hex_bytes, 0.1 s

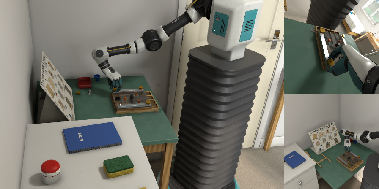R -107 916 1691, 0 100 0, 90 0 -44, 26, tips 15 26 124, 24 67 126, 7 67 125, -10 40 66, -21 39 60. Base. Camera 978, 3 49 87, 100 -6 0

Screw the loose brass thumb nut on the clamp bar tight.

7FF8057FD800800800BAA800800800800800800800800800800800800800800800800800800
